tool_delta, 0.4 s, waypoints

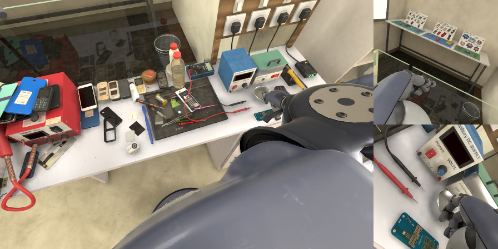R 349 624 397, 25 97 8, -30 0 95, 30, tips 16 16 107, 16 78 107, 6 44 74, -10 40 66, -21 39 60. L -343 155 311, 42 57 70, 84 6 -55, 96, tips 15 12 123, 21 -106 124, 4 -106 125, -13 -107 122, -28 -104 102. Base. Head -35 62. Camera 660, 0 89 46, 100 0 0

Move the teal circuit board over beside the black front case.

R515498536500500500501t500500500i500500500m500500500r500500500l500500501 L500500500 B500500500
